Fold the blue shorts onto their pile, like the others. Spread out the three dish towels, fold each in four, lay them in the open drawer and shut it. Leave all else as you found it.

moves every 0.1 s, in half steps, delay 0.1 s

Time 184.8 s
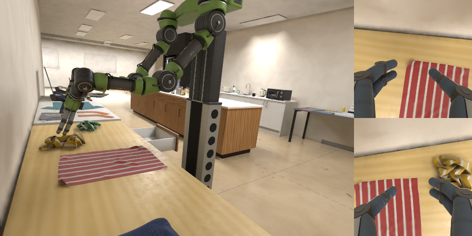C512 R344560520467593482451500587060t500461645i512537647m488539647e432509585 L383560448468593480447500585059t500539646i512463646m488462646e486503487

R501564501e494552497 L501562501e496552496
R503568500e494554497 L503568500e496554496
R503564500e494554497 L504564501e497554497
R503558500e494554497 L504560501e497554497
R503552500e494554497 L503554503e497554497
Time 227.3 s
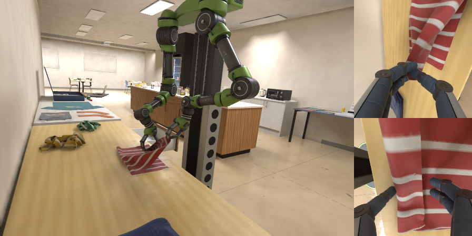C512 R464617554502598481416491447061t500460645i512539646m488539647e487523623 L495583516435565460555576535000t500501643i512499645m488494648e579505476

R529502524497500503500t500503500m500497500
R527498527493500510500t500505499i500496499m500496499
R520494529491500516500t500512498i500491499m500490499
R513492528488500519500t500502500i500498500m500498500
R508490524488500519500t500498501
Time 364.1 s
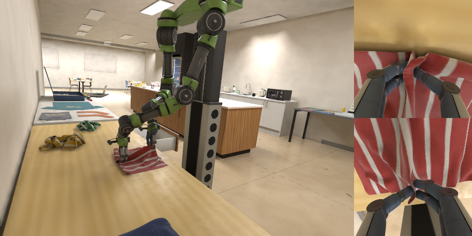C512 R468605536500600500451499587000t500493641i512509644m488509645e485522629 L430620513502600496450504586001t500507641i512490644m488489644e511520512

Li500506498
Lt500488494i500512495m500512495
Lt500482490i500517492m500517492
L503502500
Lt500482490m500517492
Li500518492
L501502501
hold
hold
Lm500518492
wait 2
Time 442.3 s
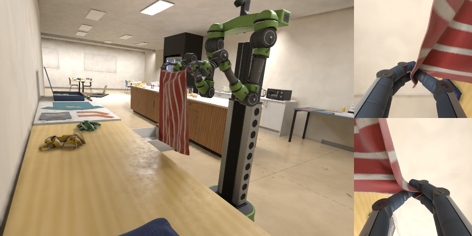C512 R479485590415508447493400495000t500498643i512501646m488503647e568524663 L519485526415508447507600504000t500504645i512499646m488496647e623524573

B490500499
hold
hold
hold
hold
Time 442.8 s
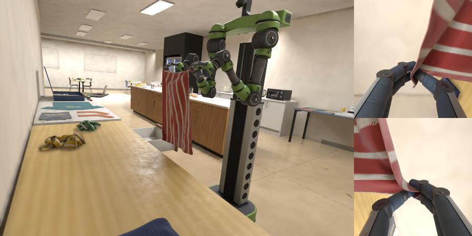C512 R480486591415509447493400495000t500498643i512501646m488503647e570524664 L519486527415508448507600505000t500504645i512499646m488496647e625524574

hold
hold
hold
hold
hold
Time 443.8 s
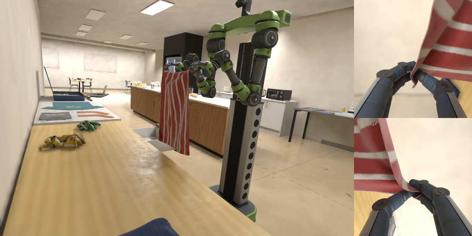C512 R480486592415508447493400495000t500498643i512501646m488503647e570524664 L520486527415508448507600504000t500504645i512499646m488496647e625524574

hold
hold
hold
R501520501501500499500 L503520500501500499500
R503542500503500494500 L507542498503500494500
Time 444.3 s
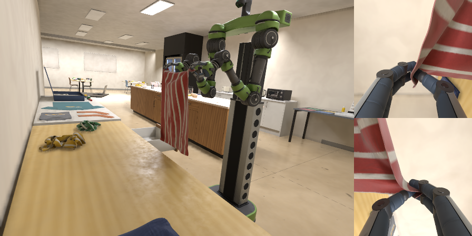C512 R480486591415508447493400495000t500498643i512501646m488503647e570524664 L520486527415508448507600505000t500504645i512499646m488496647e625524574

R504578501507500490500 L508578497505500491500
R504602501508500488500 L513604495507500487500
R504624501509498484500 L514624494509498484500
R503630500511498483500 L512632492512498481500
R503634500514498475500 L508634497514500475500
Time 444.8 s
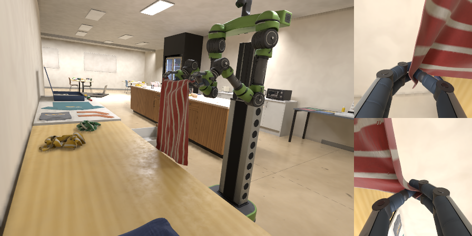C512 R481506591417518448485402490000t500498643i512501646m488503647e576524670 L521506526417518448515598510000t500504645i512499646m488496647e634524577

R501634501520500469500 L504634498520500469500
R500634500522500464500 L501632499522500464500
R499632499525500461500 L499632499524500462500
R499632499525500461500 L499632499525500461500
R500632500525500461500 L500632500525500461500
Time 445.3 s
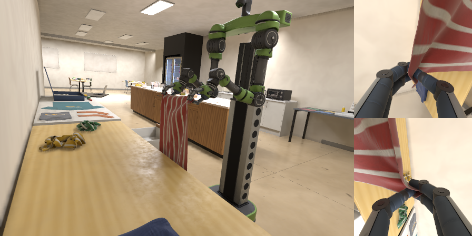C512 R480533591424544452463410477000t500498643i512502646m488503647e575524669 L521533525424543452537590523000t500504645i512499647m488496647e633524576

R500632500527500462500 L500632500525500461500
R500628500527500462500 L500628500524500462500
R500610500523500466500 L500612500523500466500
R500588500517500472500 L500588500517500472500
R501554501 L500554500511500483500
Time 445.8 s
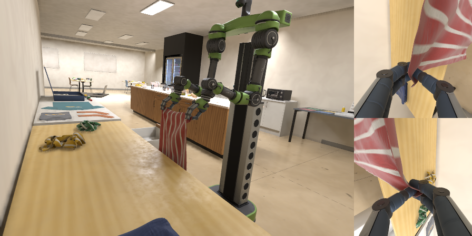C512 R480558591437567461443426464000t500498643i512502647m488503647e568524663 L521558525437567461557574536000t500503644i512498647m488496647e625524573

R503528503505500491500
R503508503
hold
Rt500523486
hold
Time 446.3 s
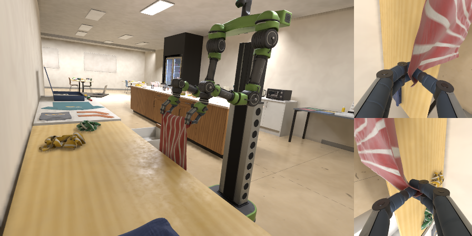C512 R480561591440571462440429462000t500499643i512502647m488503647e567523662 L521561525440570462560571537000t500503644i512498647m488496647e623523572

hold
Rm500478487
L503500500
R500500500 L503500500
hold
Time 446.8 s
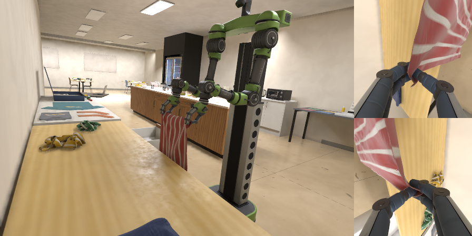C512 R480561591440571462440429462000t500499643i512502647m488503647e567523662 L521561525440570462560571537000t500503644i512498647m488496647e623523572

hold
hold
hold
hold
R503504500e499506499 L501504501e499506499
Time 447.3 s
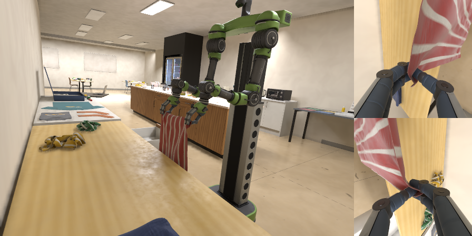C512 R480561591440571462440429462000t500499643i512502647m488503647e567523662 L521562525440570462560571537000t500503644i512498647m488496647e623523572

R503516500e499518499 L501516501e499518499
R503532500e499534499 L501532501e499534499
R501548501e499546499 L501548501e499546499
R501562501e500554500 L501562501e499554499
R501566501e500556500 L501566501e500556500
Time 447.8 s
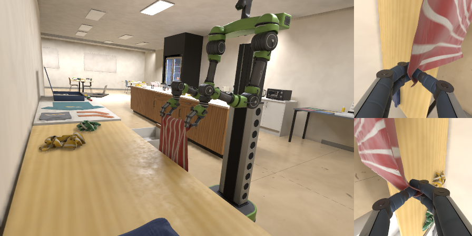C512 R480568591440571462440429462000t500499643i512502647m488503647e567529662 L521568525440570462560571537000t500503644i512498647m488496647e623530572

R503562503e500556500 L501562501e500556500
R503556503e499556499 L503558500e499556499
R503554503e499556499 L503556500e499556499
R501552501e497556497 L503554500e499556499
R501554501e497556497 L501552501e499556499
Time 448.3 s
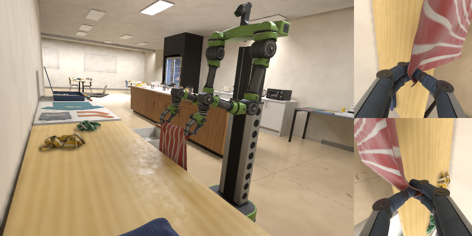C512 R480579591440571462440429462000t500499643i512502647m488503647e567538662 L521579525440570462560571537000t500503644i512498647m488496647e623538572

R501554501e497556497 L501552501e499556499
R501554501e499556499 L501554501e499556499
R501556501e499556499 L501556501e499556499
R501556501e499556499 L501556501e499556499
R501554501e497556497 L501554501e499556499
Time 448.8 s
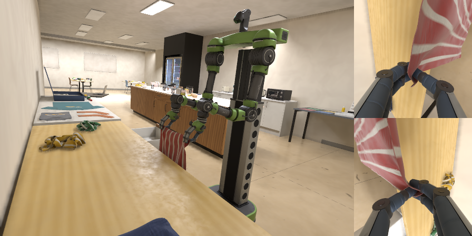C512 R480591591440571462440429462000t500499643i512502647m488503647e567552662 L521592525440570462560571537000t500503644i512498647m488496647e623552572

R501554501e499556499 L501554501e499556499
R501550501e497556497 L501550501e497556497
R501540501e497556497 L501540501e496556499
R501526501e497540497 L501526501e496540499
hold
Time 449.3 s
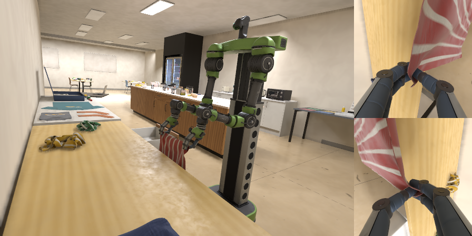C512 R480600591440571462440429462000t500499643i512502647m488503647e567560662 L521600525440570462560571537000t500503644i512498647m488496647e623560572

hold
hold
hold
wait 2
B502500500
B509500500
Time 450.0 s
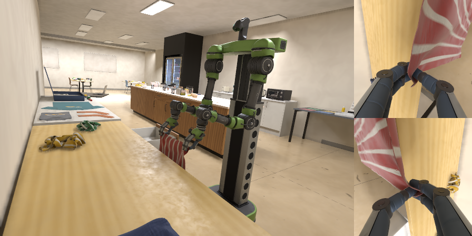C512 R480601591440571462440429462000t500499643i512502647m488503647e567563662 L521601525440570462560571537000t500503644i512498647m488496647e623563572

B518500500
B527500500
B535500499
L497502497 B543499499
B550499499
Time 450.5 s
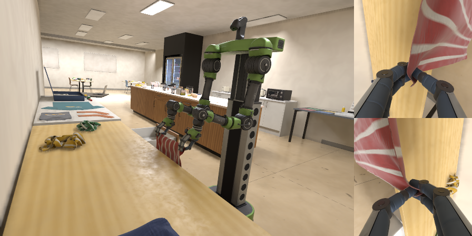C512 R472601586440570462440429462000t500499643i512502647m488503647e558563656 L513601520440570462560571537000t500503644i512498647m488496647e614563567

R500500500 B554499500
B558500499
B560500499
B562499499
B561499500
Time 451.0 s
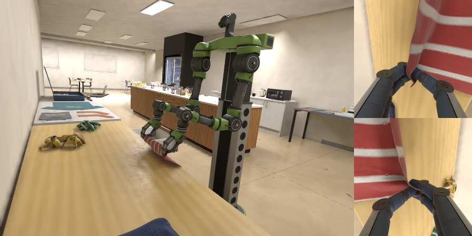C512 R447601571440571463440429463000t500499643i512502647m488503647e534563642 L488601505440570462560571537000t500503644i512498647m488496647e590563552

B559499499
B556500499
B552499499
B546500500
B539500500
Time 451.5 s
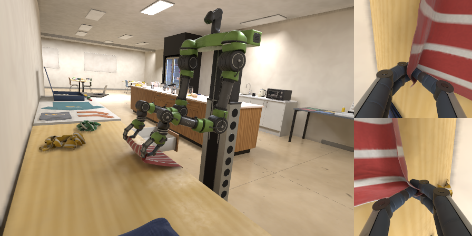C512 R421601556440571463440429463000t500499643i512502647m488503647e509563627 L462602490440571463560571537000t500503644i512498647m488496647e565563537

B531500500
B523499499
B513500500
hold
hold
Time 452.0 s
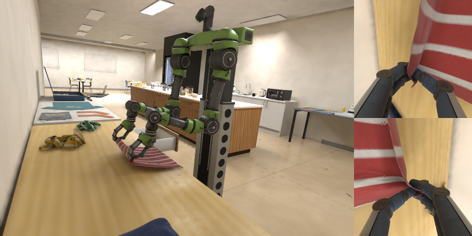C512 R408602548440571463440429463000t500499643i512502647m488503647e496563619 L449602482440571463560571537000t500503644i512498647m488496647e552563529

hold
hold
hold
hold
hold
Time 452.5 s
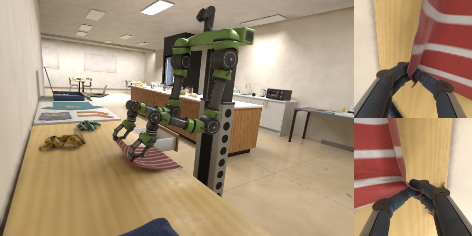C512 R409601548440571463440429463000t500499643i512502647m488503647e496563619 L450601482440570463560571537000t500503644i512498647m488496647e552563529

R501498501 L501498501
R494502495 L496502496
R482508487 L482508487
R465516473499500501500 L466516472499500501500
R452524461 L452524461
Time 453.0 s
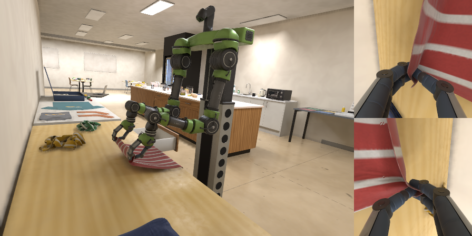C512 R407602547440571463440429463000t500499643i512502647m488503647e494563617 L448602481440570462560571537000t500503644i512498647m488496647e549563528

R441528454497498503500 L443528456497500503500
R438530452 L440528453
R438528452497498506500 L439526455499498504500
R437524453497500506500 L439524455497498506500
R434520453496500507500 L436520455496500507500
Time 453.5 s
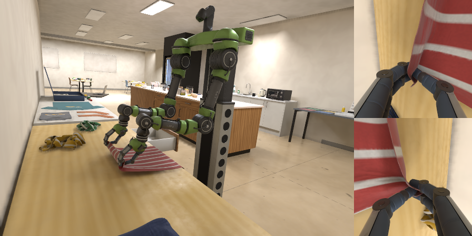C512 R395608538439569461442427463000t500499643i512502647m488503647e484560609 L436608473439569462558572537000t500503644i512498647m488496647e538560522

R433516455495500509500 L434516453495500509500
R431512453495500509500 L431512453495500509500
R433510455493500510500 L432510456493500510500
R442508463 L442508463
R453506471495500506500 L453506471495500506500
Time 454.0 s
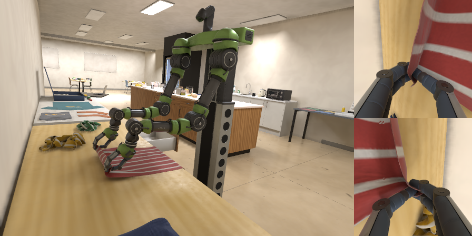C512 R383611530435565460445424465000t500499643i512502647m488503647e476556602 L424611464435565460555576535000t500503644i512498647m488496647e529556517

R472502483 L472502483
hold
hold
hold
hold
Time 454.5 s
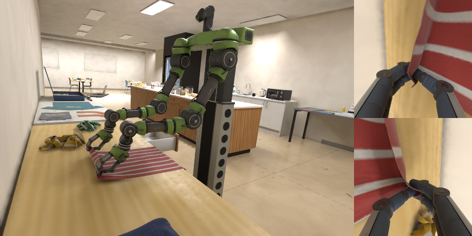C512 R377612526434562458447422467000t500499643i512502647m488503647e471553598 L418612460434562458553578533000t500503644i512498647m488496647e524553515

L500498500
hold
hold
hold
R501498501
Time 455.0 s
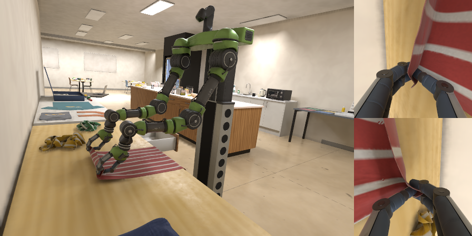C512 R377612526434562458447422467000t500499643i512502647m488503647e471553598 L418612460434562458553578533000t500503644i512498647m488496647e523553515

hold
R501496501 L503496503
R507484504500500503500 L507484504499500501500
R513466509499500504500 L513466509499500504500
R522442515497500506500 L522442515497500506500
R529422519496500507500 L531422520495500509500
R535410521495498509500 L535408521495500509500
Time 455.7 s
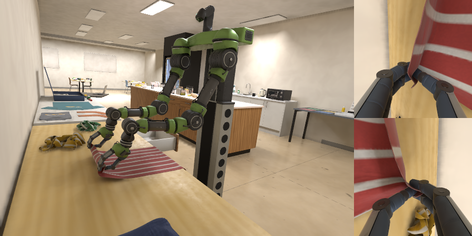C512 R378607527432560458449420468000t500499643i512502647m488503647e473554600 L420607461433560458551580533000t500503644i512498647m488496647e526555516

R539406525493498510500 L539406525492500509500
R547410529493500510500 L547410529493500510500
R555418537492500512500 L555418534493500510500
R563424541492500512500 L564424540492500512500
R566426544492500512500 L567426542492500512500
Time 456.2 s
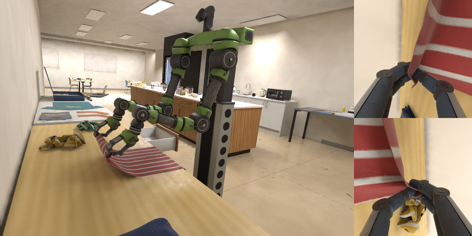C512 R388588533428553455455415471000t500498643i512502647m488503647e484560609 L429588467428553455545584529000t500503644i512498647m488496647e539560522

R568428544493500510500 L568430544492500512500
R570432545493500510500 L570434545493500510500
R573442548t500523485 L573442548
R579452550 L579452550
R582458553 L582458553
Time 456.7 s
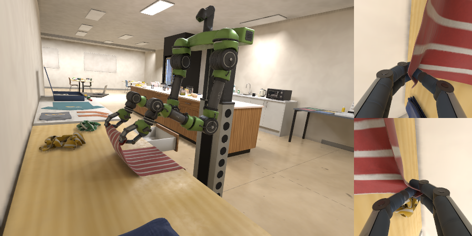C512 R402575542426547453460412475000t500498643i512502647m488503647e496563619 L443575476425547453540588525000t500503644i512498647m488496647e553563529

R586462554 L586464554
R585476556501500499500 L586476554500500497500
R585490556504500496500 L586490554503500494500
R585508556505500491500 L585508556505500491500
R583522554507500490500 L584520553507500490500
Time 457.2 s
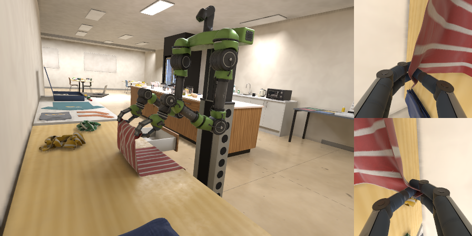C512 R419571552427549454458413473000t500498643i512502647m488503647e508564629 L460571487426549454542587526000t500503644i512498647m488496647e567564535

R583530554507500490500 L583528554507500490500
R584534553508500488500 L583534554508500488500
R582542553509500487500 L582542553508500486500
R577550549511500483500 L577550549511500483500
R573556548512500481500 L574558546512500481500
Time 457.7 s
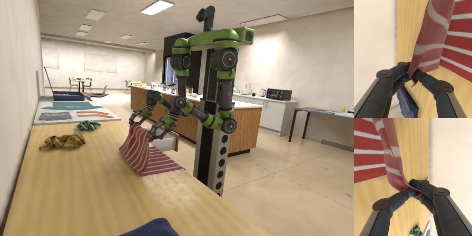C512 R435579562431558457451418469000t500499643i512502647m488503647e518562642 L476579497431558457549581531000t500503644i512498647m488496647e583562539

R570560545513500480500 L570562545513500480500
R570564545513500480500 L570564545513500480500
R570564545515500478500 L568564544515502478500
R568566544516500474500 L568564544516500474500
R564564543517500472500 L565564541517500472500
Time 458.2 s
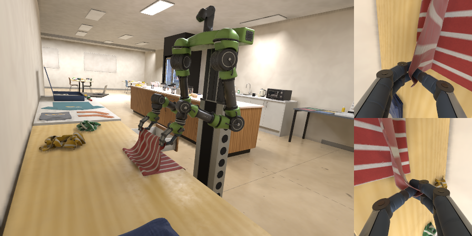C512 R449591571440571463440429462000t500499643i512502647m488503647e524559651 L490591505440571463560571538000t500503644i512498647m488496647e594559541

R554556536516500474500 L555556537516500474500
R544546529513500480500 L545546528513500480500
R529528519509500487500 L528528517
hold
R506504503t500522486
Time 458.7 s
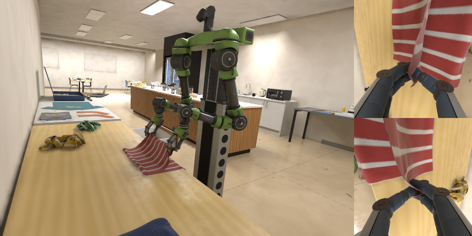C512 R457600577450580468432441457000t500499643i512502647m488503647e526558653 L498600511450580468568559543000t500503644i512498647m488496647e596558542

L501502501501500499500
L501500501
hold
hold
hold
hold
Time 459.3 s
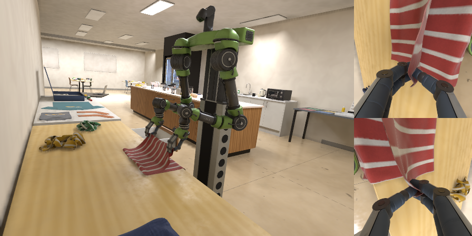C512 R457600577450581469431441457000t500499643i512503647m488503647e526558653 L499600511450581469568559543000t500503644i512498647m488496647e596558542

hold
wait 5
R507506504499500501500 L506506503497500503500
R514512508496500504500 L514512505496500504500
R526524513493500510500 L526524510493500510500
R535532515491500513500 L535530515491500513500
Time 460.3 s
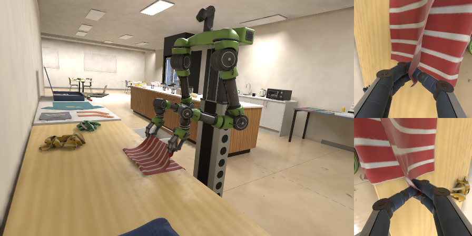C512 R459602577449580468433439458000t500499642i512503647m488503647e527557656 L500602511449579468567561543000t500503644i512498647m488496647e600556542

R539536520489500517500 L542536519489500517500
R541538521488500519500 L542538522488502519500
R541540521488500519500 L542542522488502519500
R539540522488498519500 L539542522488500519500
R533536520488498516500 L533536520489500517500
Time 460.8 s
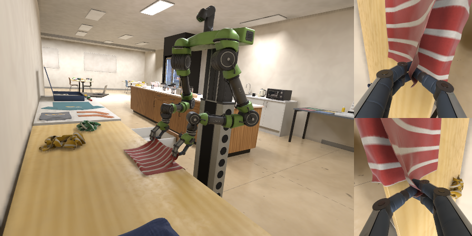C512 R466609581439570462441429463000t500499643i512504648m488503647e528550672 L508609515440570462559571537000t500503644i512498647m488496647e616548539

R525528517489498515500 L526526516492500514500
R516518512 L517516511
hold
L503504503499502501500
hold
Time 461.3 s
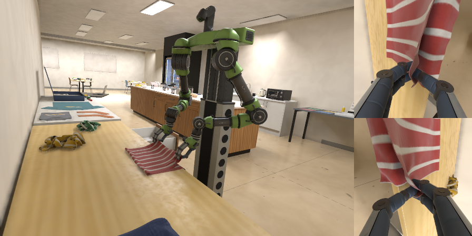C512 R470613583435564459446423466000t500500642i512504648m488503647e523546680 L511613517435565460555576535000t500503644i512498647m488496647e621544533

hold
L500500500500500500500
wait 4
R506506503497500503500 L506508503497500503500
R513514507496500504500 L513516507496500504500
R517522511496500507500 L517522511493500507500
